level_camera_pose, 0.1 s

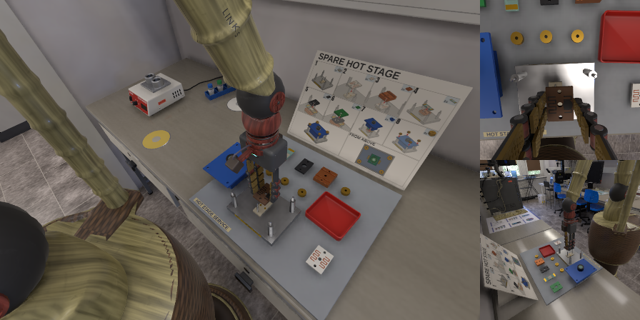R 13 495 353, 1 100 0, 71 0 -70, 41. Base. Camera 615, -8 73 68, 99 10 0
R503624338501600500571500430041 B500500500

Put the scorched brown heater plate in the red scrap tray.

R511621337500600500571499430037
